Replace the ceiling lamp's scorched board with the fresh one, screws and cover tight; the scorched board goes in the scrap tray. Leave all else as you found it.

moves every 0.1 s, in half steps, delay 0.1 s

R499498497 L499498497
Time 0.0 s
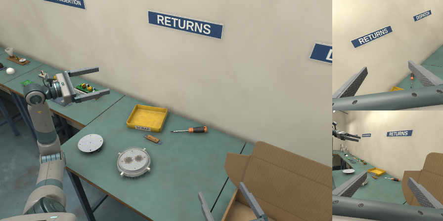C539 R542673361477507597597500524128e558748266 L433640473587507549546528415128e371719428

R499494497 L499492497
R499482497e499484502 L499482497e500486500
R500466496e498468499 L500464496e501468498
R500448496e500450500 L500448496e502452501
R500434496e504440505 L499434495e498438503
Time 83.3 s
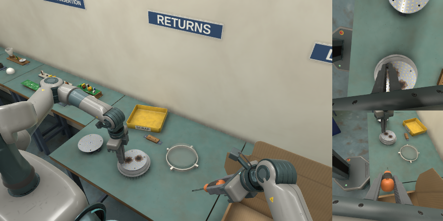C539 R538678366461582542574500568033e564646255 L446732437500600500522500598008e372656477

L498498499501394498500
L498498499501370498500
L498498499501358498500
L498498499500352500500e498514499
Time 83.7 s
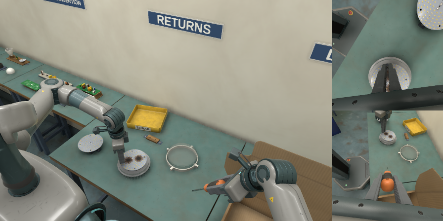C539 R538678366461582542574500568033e564646255 L446732437500600500470500595008e371658477

L498498499500350500500
L498498499500350500500
L498498499500352500500
L498498499500352500500
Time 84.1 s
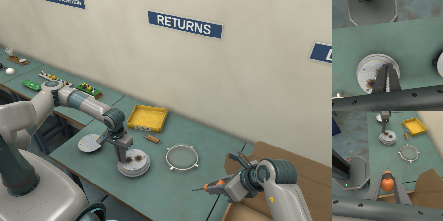C539 R538678366461582542574500568033e564646255 L446732437500600500408500540007e371661476

L498498499500352500500e498516499
L498498499501350498500
L498498499501350498500
L498498499501350498500
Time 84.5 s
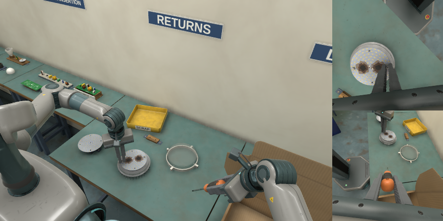C539 R538678366461582542574500568033e564646255 L446732437500600500409500458007e371664476

L498498499500352500500e499518497
L498498499500352500500
L498498499501352498500
L498498499501350498500
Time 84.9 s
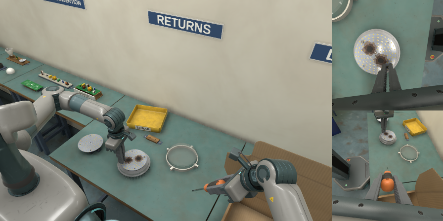C539 R538678366461582542574500568033e564646255 L446732437499600500472500404007e371667476

L498498499501350498500e499516497
L498498499500350500500
L498498499500352500500
L497500498500352500500
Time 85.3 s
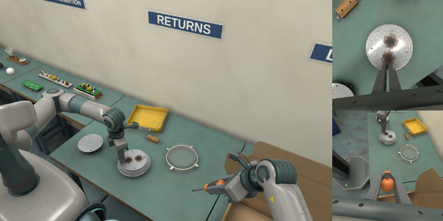C539 R538678366461582542574500568033e564646255 L446732437500600500555500416007e371670475

L497500498501352498500
L497498501501350498500
L497498501500350500500e500520496
L498496499500362500500
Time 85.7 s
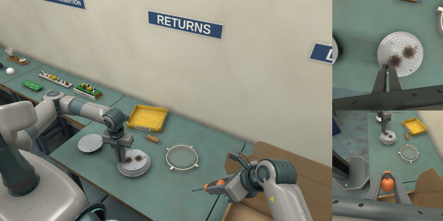C539 R538678366461582542574500568033e564646255 L446732437500600500599500486007e370674474

L497494498500384500500
L498494499500416500500
L498494499500452500500
hold
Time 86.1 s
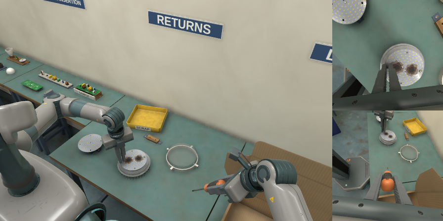C539 R538678366461582542574500568033e564646255 L446731437500600500585500553007e371677473

hold
hold
hold
L497476501500502500500
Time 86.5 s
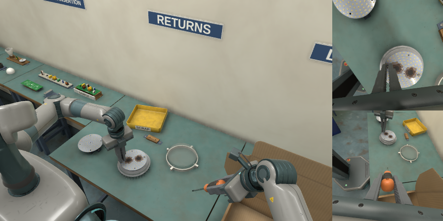C539 R538678366461582542574500568033e564646255 L446731437500600500579500561007e371677473

L501458507500510500500e507464508
L515458529500540500500e504428516
L530474556500574500500e506410517
L541490578500598500500e506426513
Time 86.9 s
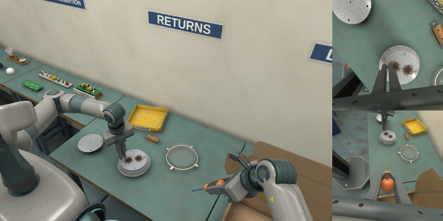C539 R538678366461582542574500568033e564646255 L448726440499600500586500551007e372672474

L546498586499610497500e512450507
L547500587499612497500e517474503
L547500587501614498500
L546500588501614498500
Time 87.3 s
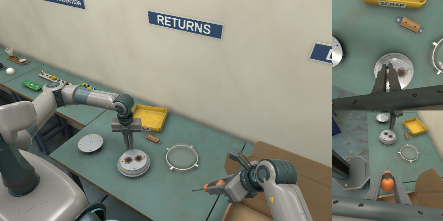C539 R538678366461582542574500568033e564646255 L456725454499600499600501491007e374662476

L545502588501614498500
L546502586501614498500
L546500586502614497500
L547500587502614497500
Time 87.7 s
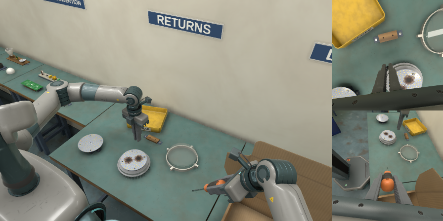C539 R538678366461582542574500568033e564646255 L464726468499600499574500433007e379660476

L545510583501610498500
L542524579501604498500
L531540559503580499500
L519550536503552499500
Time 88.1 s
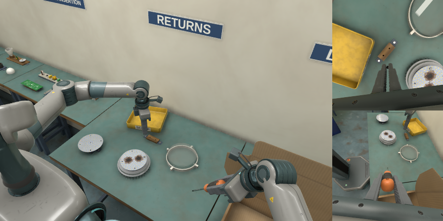C539 R538678366461582542574500568033e564646255 L472728482499600499522499402007e386659475

L505542515
L500524504501510498500
L500508500
hold
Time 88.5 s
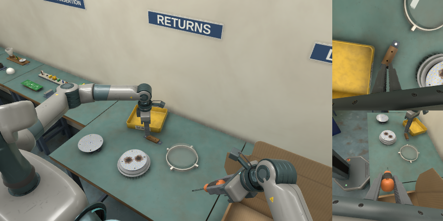C539 R538678366461582542574500568033e564646255 L473735485500600500505500400007e389662474

hold
hold
hold
L507506499
L516516500
